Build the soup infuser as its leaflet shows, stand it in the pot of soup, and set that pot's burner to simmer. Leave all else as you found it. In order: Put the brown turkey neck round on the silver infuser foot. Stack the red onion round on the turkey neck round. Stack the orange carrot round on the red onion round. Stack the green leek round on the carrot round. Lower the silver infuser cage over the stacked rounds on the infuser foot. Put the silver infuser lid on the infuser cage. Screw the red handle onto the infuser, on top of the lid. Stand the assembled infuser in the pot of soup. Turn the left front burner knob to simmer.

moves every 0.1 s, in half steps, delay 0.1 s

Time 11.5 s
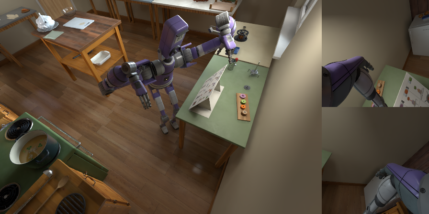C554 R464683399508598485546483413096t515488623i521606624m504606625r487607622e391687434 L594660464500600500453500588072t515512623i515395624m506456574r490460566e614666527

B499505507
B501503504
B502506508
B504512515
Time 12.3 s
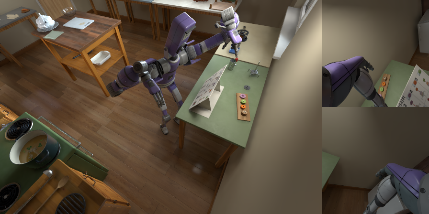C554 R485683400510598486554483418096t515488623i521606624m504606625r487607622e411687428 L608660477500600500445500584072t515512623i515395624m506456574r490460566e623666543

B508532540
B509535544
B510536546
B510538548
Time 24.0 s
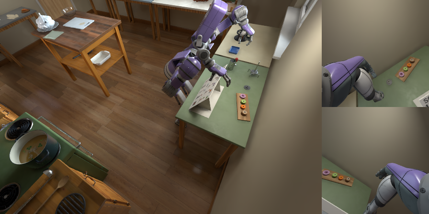C554 R582683430515598491584483449096t515488623i521606624m504606625r487607622e500687422 L650684521493599492417499556030t516486625i516424625m506456573r490460565e654669602

L474564418490504505500
L472568417490504505500e521512442
L477566417492502504500
L483564417492502504500
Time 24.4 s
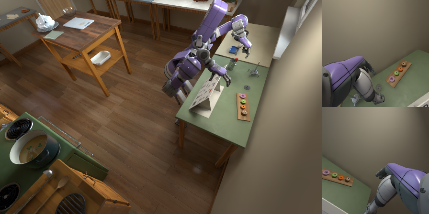C554 R582683430515598491584483449096t515488623i521606624m504606625r487607622e500687422 L644698503489598486419499558043t515492625i516414625m506456574r490460566e659672589

L491564417492504506500
L496568415492504506500
L504568415492504506500
L513566416492504504500e508538444
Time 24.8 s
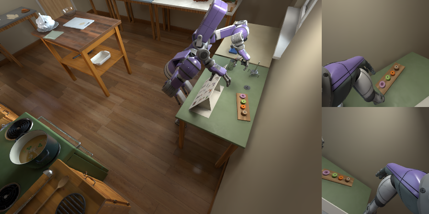C554 R582683430515598491584483449096t515488623i521606624m504606625r487607622e500687422 L641713484485597482421499561043t515493625i516414625m506456574r490460566e662680574

L520568414492502504500e505542445
L525566416491502503500e501544446
L527566416490504505500e498546449
L529564417492504504500
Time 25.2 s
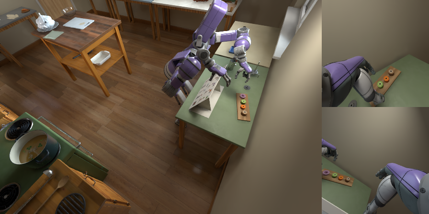C554 R582683430515598491584483449096t515488623i521606624m504606625r487607622e500687422 L645727465480595477422499563043t515493625i516414625m506456575r490460566e662689561

L531564418492502504500
L532566416492502504500
L531566418492502504500
L529566417492502504500
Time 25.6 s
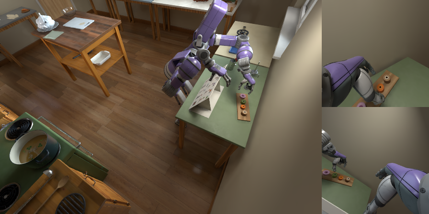C554 R582683430515598491584483449096t515488623i521606624m504606625r487607622e500687422 L650741447476593473424499565043t515493625i516414625m506456575r490460566e659699549

L529566417491502503500e470540436
L530568421491502503500
L525572437493502502500
L519576456495502503500
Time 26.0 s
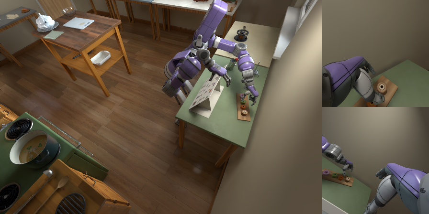C554 R582683430515598491584483449096t515488623i521606624m504606625r487607622e500687422 L655756429471591469426499567043t515493625i516414625m506456575r490460566e651709535

L514562477
L509546492
L506522500
hold
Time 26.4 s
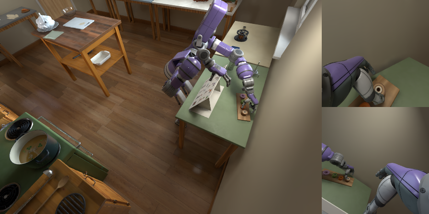C554 R582683430515598491584483449096t515488623i521606624m504606625r487607622e500687422 L656768424470590468427500568043t515493625i516414625m506456575r490460566e648715531

hold
hold
L499512504t500497500i499503500
L498524508t500495500i499506500
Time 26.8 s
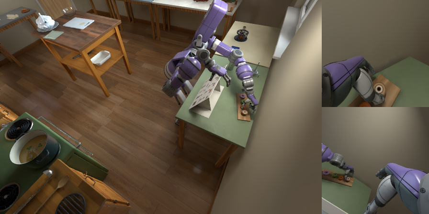C554 R582683430515598491584483449096t515488623i521606624m504606625r487607622e500687422 L657769425470590468426500568042t515492625i515414625m506456575r490460566e648715532

L496534505e496512499
L496536499t500496500i500505500e492512493
L495534496t500497500i500505500
L497526497t500497500i500505500
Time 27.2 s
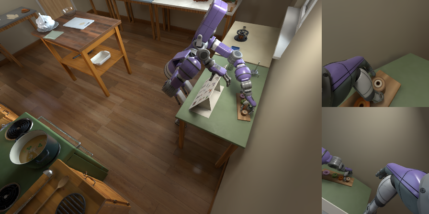C554 R582683430515598491584483449096t515488623i521606624m504606625r487607622e500687422 L656777425470590468426500568033t515487625i515421625m506456575r490460566e646718531

L499512497t500497500i500505500
Lt500496500i500505500
Lt500496500i500505500
Lt500496500i500505500
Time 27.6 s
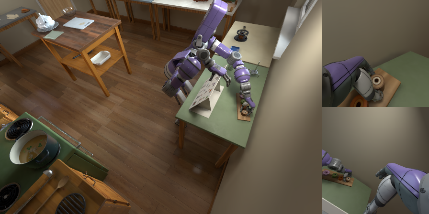C554 R582683430515598491584483449096t515488623i521606624m504606625r487607622e500687422 L656778425470590468426500568028t515484625i515426625m506456574r490460566e645719531

Lt501498500i501503500
Lt501494499i501505499m500500497r500500498
Lr500500497
Lt500493499i500507499m500500497
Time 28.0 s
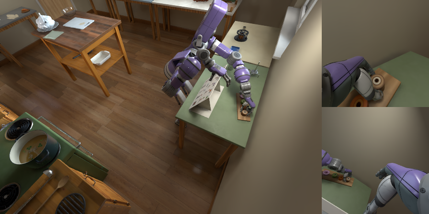C554 R582683430515598491584483449096t515488623i521606624m504606625r487607622e500687422 L656778425470590468426500568026t515483624i515427625m506456572r490460564e645719531

L500498500m500500497r500500497
L500482500m500500497r500500497
L503460503m500500497
L510440516
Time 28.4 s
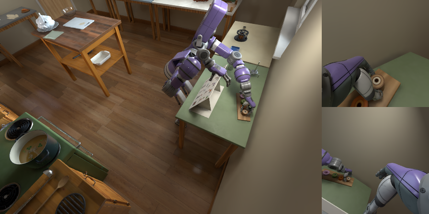C554 R582683429515598491584483449096t515488623i521606624m504606625r487607622e500687422 L656774425470590467426500567025t514482624i515428626m506456569r490460561e647717532

L515432530500498500500t501494499m500500498r500499498
L529434554e544460558
L539444574e547462576
L546452586502498501500e542470583
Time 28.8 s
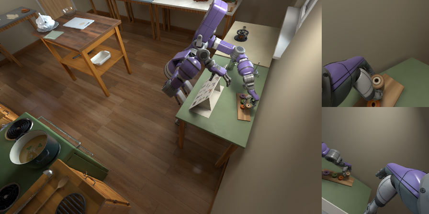C554 R582683429515598491584483449096t515488623i521606624m504606625r487607622e500687422 L662761436471590467425501567025t515482624i515428625m506456567r490459559e656710544

L547456589e536472591
L546458591500498500500
L548456591499498502500
L550456592501498503500
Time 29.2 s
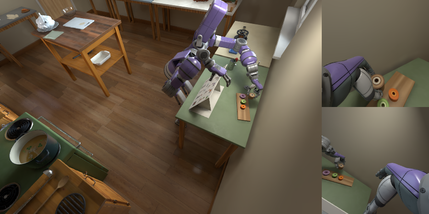C554 R582683430515598491584483449096t515488623i521606624m504606625r487607622e500687422 L672751455472590466424501565025t515482624i515428625m506456567r490459559e662705563

L550456592502498501500e509474583
L546460591e503472583
L548458591500498500500e497478579
L549462594e493482580
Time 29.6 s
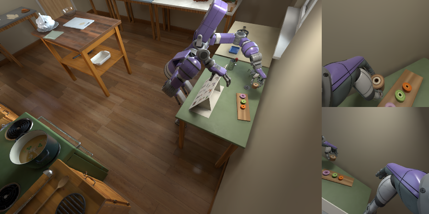C554 R582683430515598491584483449096t515488623i521606624m504606625r487607622e500686422 L683742475473590466423501564025t515482624i515428625m506456567r490459559e663699581

L551468594499498502500e490484577
L551474594502496501500
L551478596
L552484599500498500500
